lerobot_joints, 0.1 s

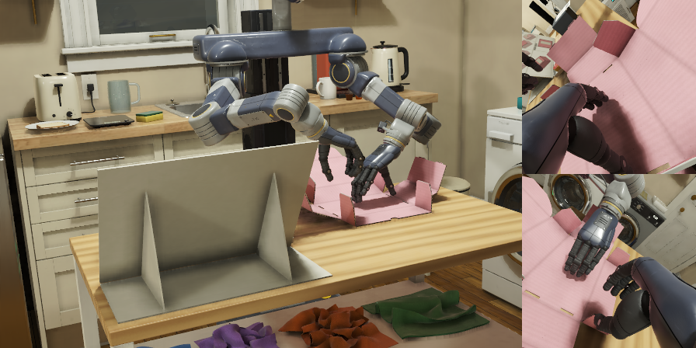R joints 27 76 -62 51 104 -89 -66, 575 -111 120, -8 13 -99, 1 99 12, 37, tips 15 21 125, 21 73 125, 4 73 126, -13 73 121, -27 75 109. L joints 30 57 -67 81 80 -77 -53, 496 37 25, 6 -2 -100, 2 100 -2, 96, tips 15 13 123, 21 -105 124, 4 -106 126, -12 -107 122, -28 -104 102. Torso joints 481. Base. Camera 1920 -873 494, -90 37 -23, 39 92 -5
{"right_j1.pos": 26.8, "right_j2.pos": 76.1, "right_j3.pos": -61.9, "right_j4.pos": 51.3, "right_j5.pos": 103.9, "right_j6.pos": -89.3, "right_j7.pos": -65.8, "right_grip.pos": 39, "right_thumb_x.pos": 15.1, "right_thumb_y.pos": 20.6, "right_thumb_z.pos": 124.5, "right_index_x.pos": 21.2, "right_index_y.pos": 72.6, "right_index_z.pos": 125.5, "right_middle_x.pos": 4.0, "right_middle_y.pos": 72.6, "right_middle_z.pos": 125.5, "right_ring_x.pos": -12.6, "right_ring_y.pos": 73.2, "right_ring_z.pos": 121.1, "right_little_x.pos": -27.4, "right_little_y.pos": 74.7, "right_little_z.pos": 109.5, "left_j1.pos": 30.3, "left_j2.pos": 56.8, "left_j3.pos": -67.4, "left_j4.pos": 81.2, "left_j5.pos": 79.9, "left_j6.pos": -76.7, "left_j7.pos": -52.6, "left_grip.pos": 100, "left_thumb_x.pos": 14.9, "left_thumb_y.pos": 12.6, "left_thumb_z.pos": 122.8, "left_index_x.pos": 20.7, "left_index_y.pos": -105.4, "left_index_z.pos": 123.9, "left_middle_x.pos": 3.9, "left_middle_y.pos": -105.9, "left_middle_z.pos": 125.7, "left_ring_x.pos": -12.3, "left_ring_y.pos": -107.0, "left_ring_z.pos": 121.8, "left_little_x.pos": -27.8, "left_little_y.pos": -104.1, "left_little_z.pos": 102.4, "t1.pos": 480.6, "forward.pos": 0.0, "left.pos": 0.0, "turn_left.pos": 0.0}

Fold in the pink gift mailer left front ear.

{"right_j1.pos": 21.5, "right_j2.pos": 77.0, "right_j3.pos": -61.6, "right_j4.pos": 40.1, "right_j5.pos": 102.4, "right_j6.pos": -89.1, "right_j7.pos": -72.5, "right_grip.pos": 38, "right_thumb_x.pos": 15.2, "right_thumb_y.pos": 20.7, "right_thumb_z.pos": 124.5, "right_index_x.pos": 21.2, "right_index_y.pos": 72.0, "right_index_z.pos": 125.3, "right_middle_x.pos": 4.0, "right_middle_y.pos": 72.7, "right_middle_z.pos": 125.5, "right_ring_x.pos": -12.6, "right_ring_y.pos": 73.3, "right_ring_z.pos": 121.1, "right_little_x.pos": -27.5, "right_little_y.pos": 74.8, "right_little_z.pos": 109.5, "left_j1.pos": 31.8, "left_j2.pos": 54.7, "left_j3.pos": -68.6, "left_j4.pos": 83.6, "left_j5.pos": 77.7, "left_j6.pos": -75.4, "left_j7.pos": -52.7, "left_grip.pos": 100, "left_thumb_x.pos": 14.9, "left_thumb_y.pos": 12.5, "left_thumb_z.pos": 123.3, "left_index_x.pos": 20.6, "left_index_y.pos": -105.4, "left_index_z.pos": 123.8, "left_middle_x.pos": 3.9, "left_middle_y.pos": -106.2, "left_middle_z.pos": 125.6, "left_ring_x.pos": -12.5, "left_ring_y.pos": -106.2, "left_ring_z.pos": 121.8, "left_little_x.pos": -27.8, "left_little_y.pos": -103.4, "left_little_z.pos": 102.3, "t1.pos": 480.8, "forward.pos": 0.0, "left.pos": -0.1, "turn_left.pos": 0.0}
